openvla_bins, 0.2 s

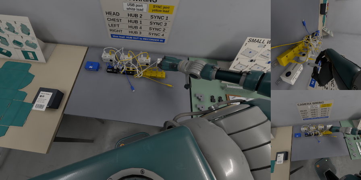R 179 -170 732, -4 -48 88, -100 5 -2, 2, tips 17 35 106, 19 58 108, 6 45 63, -10 43 56, -22 42 51. Base. Head -18 65. Camera 741, 0 -41 -91

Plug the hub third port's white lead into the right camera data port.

134 104 139 143 134 141 1 128 128 128 128 128 128 128 128 128 128 128 128 128 128 128 128 128 128 128 128
